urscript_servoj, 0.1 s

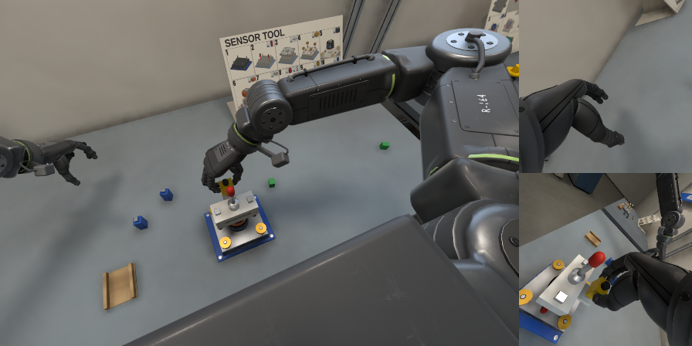R joints 92 50 -101 129 92 -44 -14, 367 -50 168, 2 2 -100, 2 100 2, 25, tips 13 20 104, 20 57 105, 6 57 105, -8 36 47, -18 35 43. L joints 103 58 -122 98 81 -32 21, 571 262 132, 0 -1 -100, -90 43 0, 66, tips 12 0 104, 20 -78 105, 5 -79 106, -8 -34 56, -18 -33 50. Torso joints 749. Base. Head -23 57. Camera 118 -26 585, 50 -21 -84, -39 -92 0
servoj([1.5975, 0.8779, -1.7671, 2.2492, 1.6071, -0.7675, -0.2443]) # right
rq_move(177) # right
set_thumb([0.013, 0.020, 0.104]) # right
set_index([0.020, 0.057, 0.105]) # right
set_middle([0.006, 0.057, 0.105]) # right
set_ring([-0.008, 0.036, 0.047]) # right
set_little([-0.018, 0.035, 0.043]) # right
servoj([1.8010, 1.0113, -2.1346, 1.7130, 1.4100, -0.5644, 0.3721]) # left
rq_move(45) # left
set_thumb([0.012, 0.000, 0.104]) # left
set_index([0.020, -0.078, 0.105]) # left
set_middle([0.005, -0.079, 0.106]) # left
set_ring([-0.008, -0.034, 0.056]) # left
set_little([-0.018, -0.033, 0.050]) # left
set_torso([0.749])
set_base([0.000, 0.000, 0.0000])
set_head([-0.3987, 0.9983])

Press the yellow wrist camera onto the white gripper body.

servoj([1.5936, 0.8807, -1.7699, 2.2502, 1.6028, -0.7650, -0.2465]) # right
rq_move(225) # right
set_thumb([0.015, 0.041, 0.097]) # right
set_index([0.019, 0.046, 0.102]) # right
set_middle([0.005, 0.048, 0.101]) # right
rq_move(44) # left
set_thumb([0.012, 0.001, 0.105]) # left
set_index([0.020, -0.079, 0.105]) # left
set_middle([0.005, -0.080, 0.105]) # left
set_ring([-0.008, -0.034, 0.055]) # left
set_base([0.000, 0.000, 0.0001])
